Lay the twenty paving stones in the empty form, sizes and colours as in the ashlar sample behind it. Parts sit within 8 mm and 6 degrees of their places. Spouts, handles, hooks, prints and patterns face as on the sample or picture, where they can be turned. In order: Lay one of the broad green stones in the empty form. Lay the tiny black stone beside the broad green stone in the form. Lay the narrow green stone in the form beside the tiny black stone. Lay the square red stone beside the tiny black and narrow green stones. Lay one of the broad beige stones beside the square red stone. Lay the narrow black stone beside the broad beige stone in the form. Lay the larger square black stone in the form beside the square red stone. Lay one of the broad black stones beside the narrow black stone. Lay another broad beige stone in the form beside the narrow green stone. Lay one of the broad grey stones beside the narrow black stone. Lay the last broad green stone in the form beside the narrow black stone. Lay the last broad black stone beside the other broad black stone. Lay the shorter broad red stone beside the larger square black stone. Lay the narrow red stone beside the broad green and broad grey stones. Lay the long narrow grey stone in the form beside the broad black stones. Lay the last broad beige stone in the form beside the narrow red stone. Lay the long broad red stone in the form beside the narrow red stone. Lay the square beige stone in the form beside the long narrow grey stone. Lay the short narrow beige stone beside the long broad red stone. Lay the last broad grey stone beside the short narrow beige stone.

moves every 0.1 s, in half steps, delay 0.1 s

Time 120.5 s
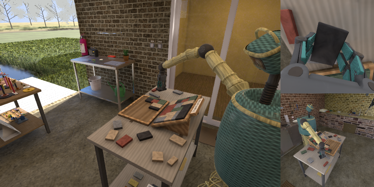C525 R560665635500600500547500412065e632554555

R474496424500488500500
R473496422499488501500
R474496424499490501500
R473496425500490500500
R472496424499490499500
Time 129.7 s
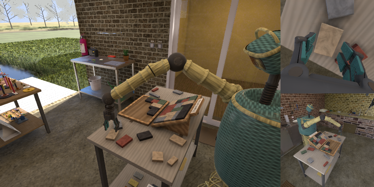C525 R450666470499600500597501475064e557556479

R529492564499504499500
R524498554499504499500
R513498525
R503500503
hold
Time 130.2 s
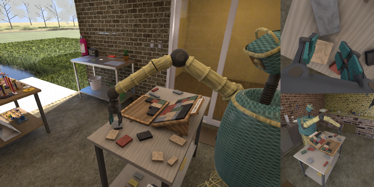C525 R455664482500600499596500472055e562552487

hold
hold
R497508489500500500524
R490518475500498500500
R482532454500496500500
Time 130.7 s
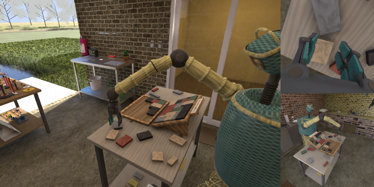C525 R455666480500600499596500473059e561552486

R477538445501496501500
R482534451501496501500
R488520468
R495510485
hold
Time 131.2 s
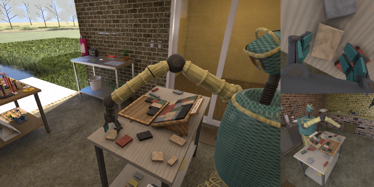C525 R450673469500600500597500475079e556558479

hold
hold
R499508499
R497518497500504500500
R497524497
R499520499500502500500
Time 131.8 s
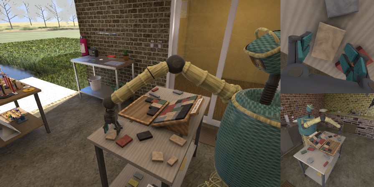C525 R450676469500600500597500474079e555560479

R500514500
R500508500
R500504500
hold
R500500500500500500476
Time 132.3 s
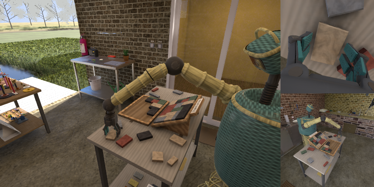C525 R449679469500600500596500473079e553562479

hold
hold
hold
hold
hold
R500482500
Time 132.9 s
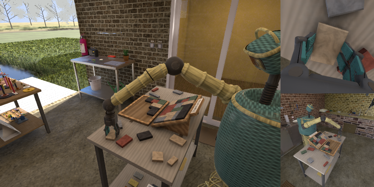C525 R449679469500600500596500473065e553562479

R501462501
R503440508
R509428516500502500500
R516444533500504500500
R524468548500504500500
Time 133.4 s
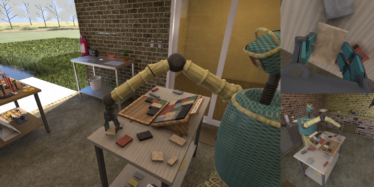C525 R450668471500600500596500473065e557556479

R530490562499504499500
R532494572499504499500
R534496573501504499500
R534496573501504499500
R534498570500504500500
